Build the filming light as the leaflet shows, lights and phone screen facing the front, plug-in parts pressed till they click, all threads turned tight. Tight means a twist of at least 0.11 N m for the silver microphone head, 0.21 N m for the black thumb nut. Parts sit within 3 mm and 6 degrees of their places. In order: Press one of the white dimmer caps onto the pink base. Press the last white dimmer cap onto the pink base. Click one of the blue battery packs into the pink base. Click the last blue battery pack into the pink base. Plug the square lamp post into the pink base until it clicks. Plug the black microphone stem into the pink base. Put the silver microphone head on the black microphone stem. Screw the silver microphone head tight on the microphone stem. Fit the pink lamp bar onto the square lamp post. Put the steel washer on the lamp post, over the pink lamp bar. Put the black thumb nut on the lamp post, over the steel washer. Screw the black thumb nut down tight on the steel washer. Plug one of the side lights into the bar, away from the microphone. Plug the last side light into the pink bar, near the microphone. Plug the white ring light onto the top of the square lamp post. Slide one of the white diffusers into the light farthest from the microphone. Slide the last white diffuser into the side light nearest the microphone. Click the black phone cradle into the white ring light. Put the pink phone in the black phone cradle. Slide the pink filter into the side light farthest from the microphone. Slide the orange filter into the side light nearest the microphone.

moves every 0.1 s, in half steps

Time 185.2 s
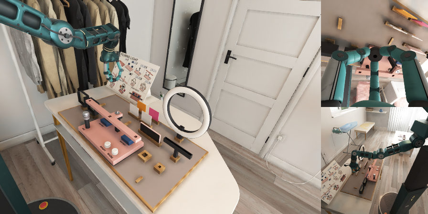C530 R443592475517598487563479425023t500481652i518510652m482510652e415530412

Rm515493493 B450502470
Rm515493493 B458501475
Rm515493492 B468501482
R504500500m515493492 B480501487
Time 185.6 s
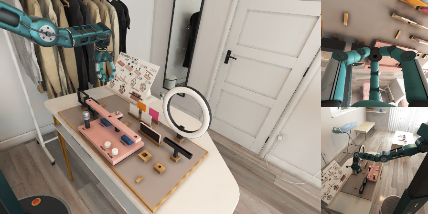C530 R436592472516598485557479421023t500481652i518510652m482510652e401530411

R504500500m515493492 B491501494
Rm515494493
Rm515494493
Rm515494493
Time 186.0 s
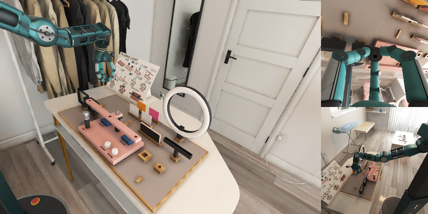C530 R436592472515598486557479420023t500481652i518510652m482510652e399530412

Rm515494493
Rm515494493
Rm515494493
Ri483490490m515494492
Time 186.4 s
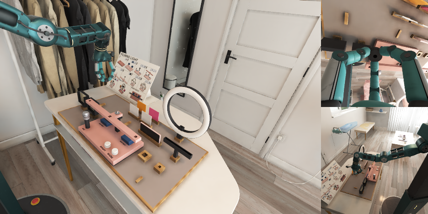C530 R435592472516598485557479420023t500481652i518510652m482510652e399530412

Rm515494492
Rm515494493
Rt500510496i485491492m514495494 B500500500
R503500492500498502500t500507497i489493494m510497496
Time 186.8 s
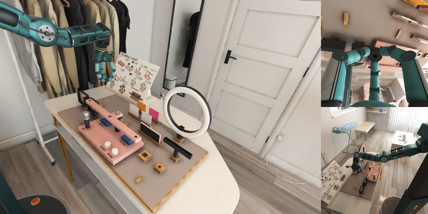C530 R436592472515598486557479421023t500481652i517510652m482510652e399530412

R512502479500496504500i488493494m511497496
R528504457501490506500m511496496
R543508434503486510500m511496496
R550510419505484513500t500508497i487492493m512496495
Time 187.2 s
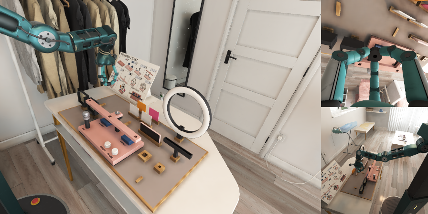C530 R442594461511599488565484425024t500481652i518510652m482510652e403533406

R551508411505484513500t500510496i486491492m514495494
R549510408503486510500t500511495i484490491m515494493
R549510408503488510500i484490491m516494492
R545512408505488509500t500510495i485491492m514495493
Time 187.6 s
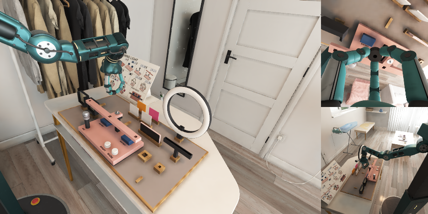C530 R453596441504600493573492432023t500481652i517510652m482510652e411538394

R543514406505486507500t500507497i488493494m511497496
R539524413505488507500m510497496
R536532421508490505500m511497496
R524532442506492503500m511496495
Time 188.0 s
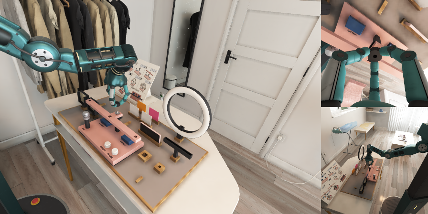C530 R461602423500600499579499439024t500481652i518510652m482510652e416541383

R511524467504496500500m511496495
R505514486m511496495
Rm511496496
Rm511496496
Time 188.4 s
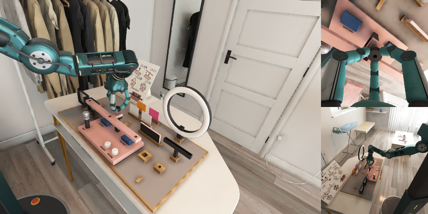C530 R462604420500600500580500440024t500481652i517510652m482510652e417541380

Rm511496495
Rm511496495
R498502500m511496495
R498506500500500502500m511496495
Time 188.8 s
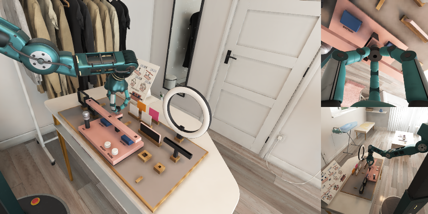C530 R462605420500600500580500440024t500481652i518510652m482510652e417541380

R498510502m511496495
R500510502m511496495
R500510500m511496495
R500506498m511496495
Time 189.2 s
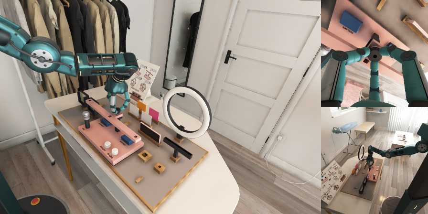C530 R462607420499600500580501440024t500481652i518510652m482510652e418540380

R500504500m511496495
Rm511496495
Rm511496495
Rm511496495
R500500500500502500500t501508496i487492493m512496494
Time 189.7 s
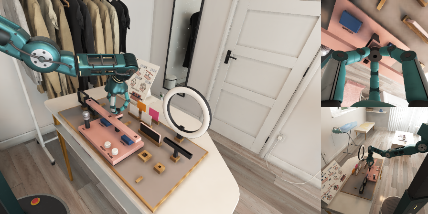C530 R462607420499600500580501440024t500481652i518510652m482510652e418540380

R500500500500538500500t501514494i482488489m519492491
R500502500500582500500t501515493i480488488m520491489
R500500500500604500500t501516492i479487487m521490488
R500500500502610500500t501518491i476485484m524489486
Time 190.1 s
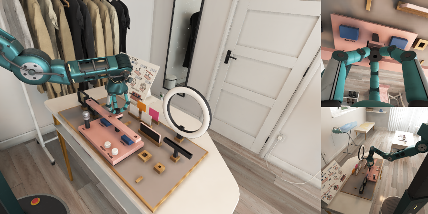C530 R462607420499600500541500409023t500482652i517510651m483510651e410550376

R502500500500612498500t501520490i474484482m526487484
R500500500500612498500t501521489i472483481m527487483
R500500500500612498500i473483481m527487483
R500500500500608498500t500518491i476485484m523489486
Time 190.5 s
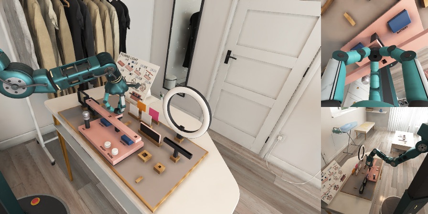C530 R462607420500600500459500409022t500482652i517510651m483510651e398560372

R500498500500572498500t500508497i489493495m510495496
R500498500500528500500t500499500i500500501m499500500
Rt500499500i501500500
Rt500499499i501501499m499501499
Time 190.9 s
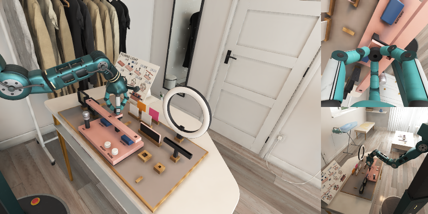C530 R462607420500600501432500427027t500480652i519511652m481511652e395562373

Rt500498499i501501499m499501499
Rt500497500i502501500m497501500
Rt500497500i502501500
Rt500497500m499501500
R500504498500498500500t500498500m499500500
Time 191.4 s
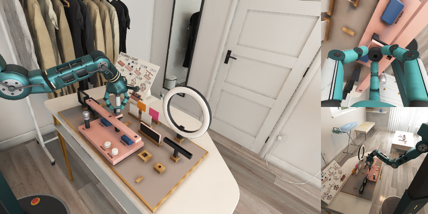C530 R462607420500600500432500427032t500476652i521512652m479512652e395562373

R498508498500494500500t500498501m499501501
R498508498498460502500i501501501
R500504498498418502500
R502500500500396500500
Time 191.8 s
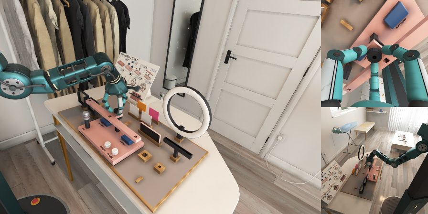C530 R462608420500600499458499409036t500474653i522513653m477513652e398560373

R502500500502392500500
R502498500502392500500
R500498500502390500500t500502500i498499500m502499500
R500498500500392502500t500506500i495497500m504497500
